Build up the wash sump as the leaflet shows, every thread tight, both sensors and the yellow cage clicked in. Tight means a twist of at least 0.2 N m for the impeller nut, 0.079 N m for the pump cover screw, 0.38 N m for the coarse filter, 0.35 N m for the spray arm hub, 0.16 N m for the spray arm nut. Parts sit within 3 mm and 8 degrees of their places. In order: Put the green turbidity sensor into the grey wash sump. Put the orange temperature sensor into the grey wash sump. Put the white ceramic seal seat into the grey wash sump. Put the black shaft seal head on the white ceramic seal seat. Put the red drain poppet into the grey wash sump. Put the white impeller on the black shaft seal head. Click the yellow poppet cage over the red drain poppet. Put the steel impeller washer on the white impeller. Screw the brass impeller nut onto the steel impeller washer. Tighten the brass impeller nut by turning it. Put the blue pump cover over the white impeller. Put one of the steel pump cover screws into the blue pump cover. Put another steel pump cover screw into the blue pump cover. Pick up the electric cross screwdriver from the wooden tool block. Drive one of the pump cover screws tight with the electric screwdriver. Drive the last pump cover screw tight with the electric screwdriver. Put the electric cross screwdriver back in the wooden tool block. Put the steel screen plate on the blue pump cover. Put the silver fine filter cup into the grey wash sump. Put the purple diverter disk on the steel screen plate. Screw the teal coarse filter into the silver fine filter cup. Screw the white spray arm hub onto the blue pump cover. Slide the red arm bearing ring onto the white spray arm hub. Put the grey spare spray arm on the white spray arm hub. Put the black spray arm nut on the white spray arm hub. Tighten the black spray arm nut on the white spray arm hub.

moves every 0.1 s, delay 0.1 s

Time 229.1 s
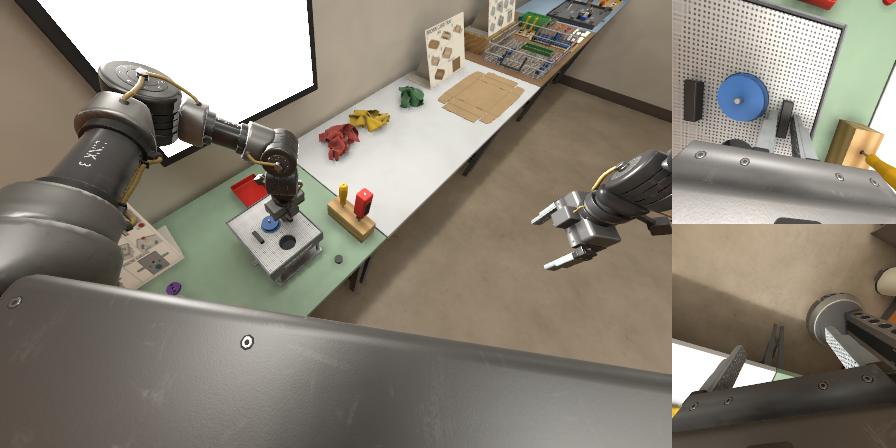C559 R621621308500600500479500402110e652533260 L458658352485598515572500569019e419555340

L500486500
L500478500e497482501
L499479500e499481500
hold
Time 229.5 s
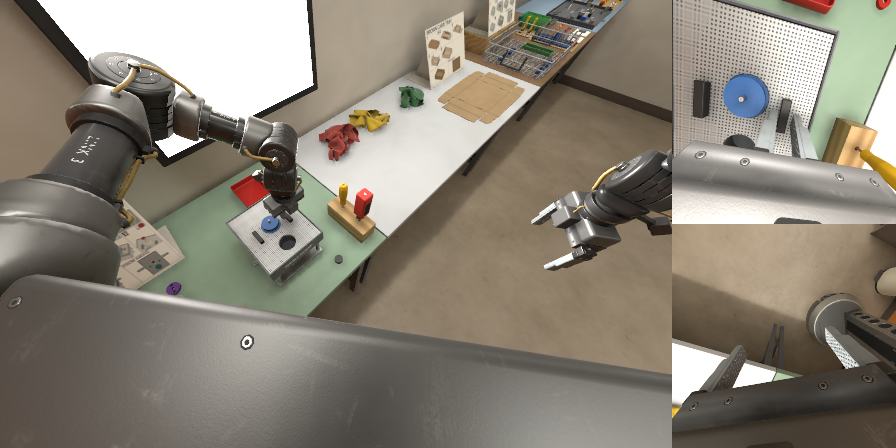C559 R621621308500600500479500402110e652533259 L459653352486598515572500569019e419551340

L500497499
hold
hold
L496490498500500500540
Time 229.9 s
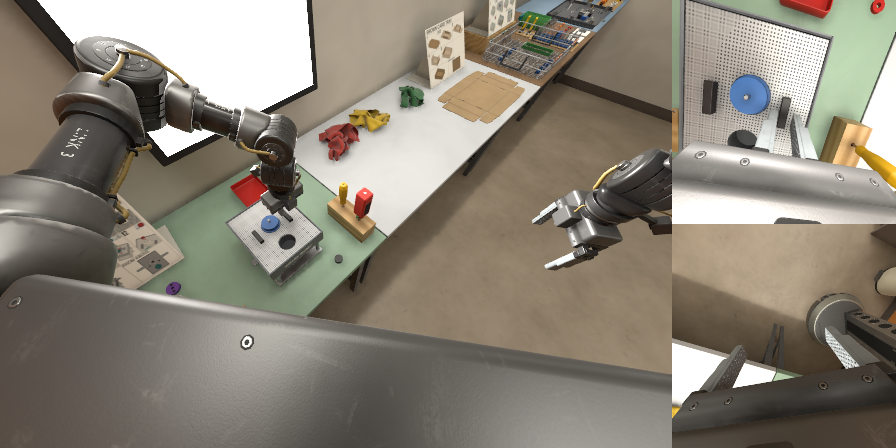C559 R621620308500600500479500402110e652533260 L458650351485598515572500569019e419548340

L491480493499500499540
L479480484499500499540
L467486474498500498538
L459489468498500498500
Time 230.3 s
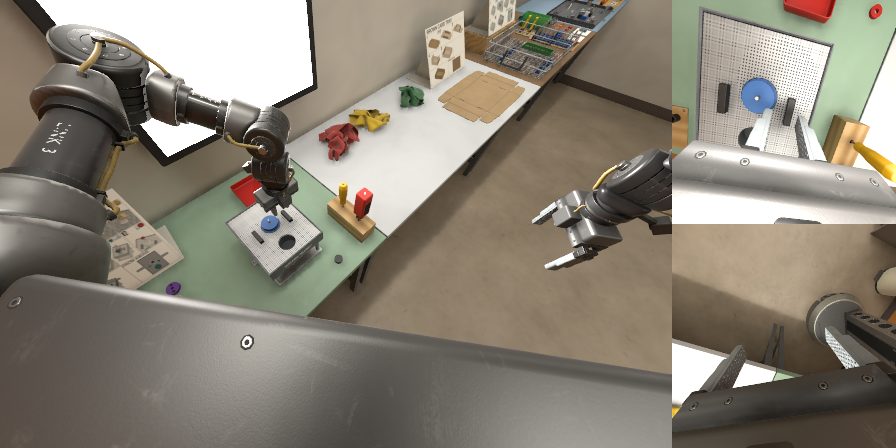C559 R621620308500600500479500402110e652533259 L454644348486598514572500569040e413544339

L456489467498499498500
L455492467497499498500
L456496466497500498500e448496473
L457503467497500498500
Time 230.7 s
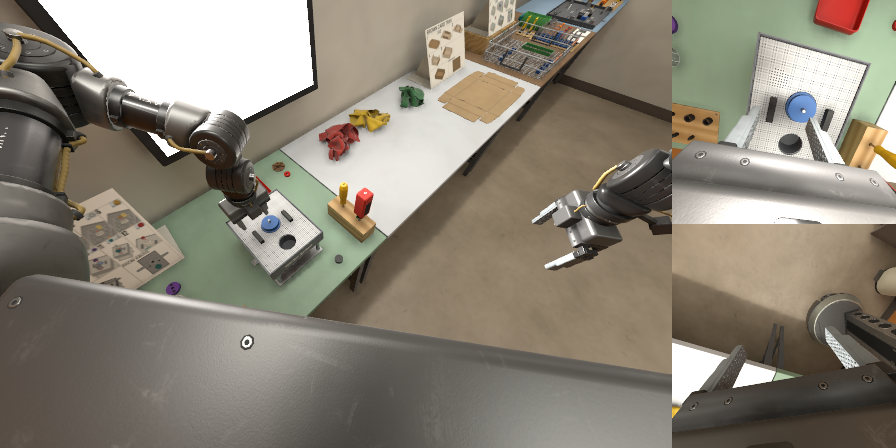C559 R622620308500600500479500402110e653533259 L440640337489599512572499570064e393541331

L458510467
L458518468498499499500
L459522469498500498500
L460524470497500498500
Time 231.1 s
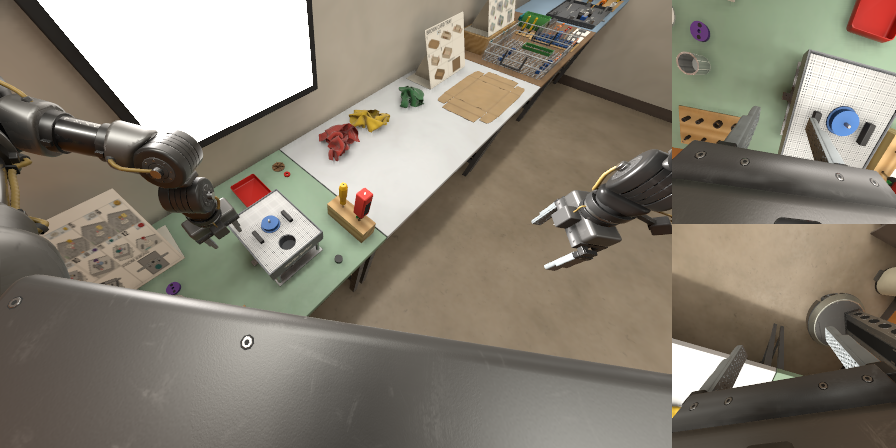C559 R621620308500600500479500402110e652533260 L420643322492599509571500570064e373545318

L461525469497500498500e458524447
L461525469498499498500
L460525469498499498500
L460524470
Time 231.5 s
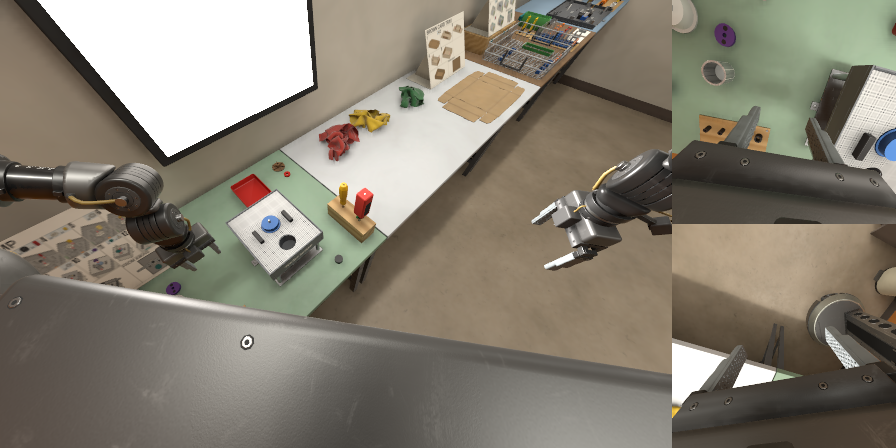C559 R622620308500600500479500402110e652533259 L406652311494600505571500570064e355554297

L460524470498500498500
L461524470498500498500
L461525470498500498500
L463524471499500498500
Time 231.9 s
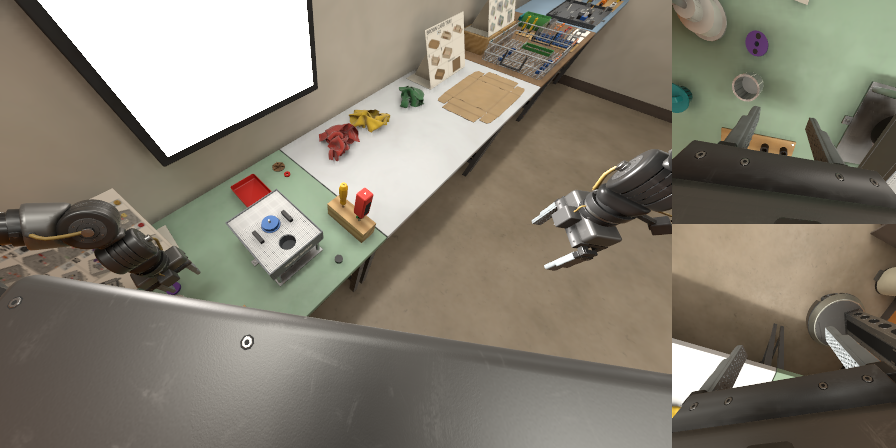C559 R622620308500600500479500402110e652533260 L388664297497600502571501571064e345556275

L467522475499500498500
L479522484
L491521493
L498515499
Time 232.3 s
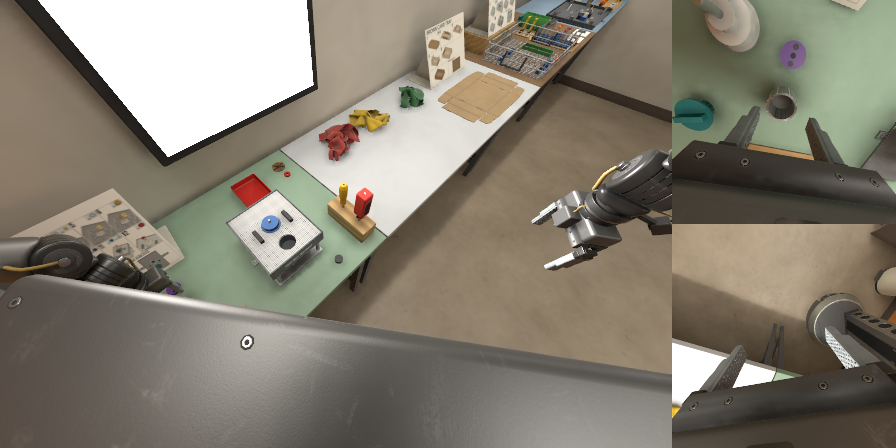C559 R622620308500600500479500402110e653533260 L375674288500600500571500571064e343556264

L500507501
L501502500
hold
hold
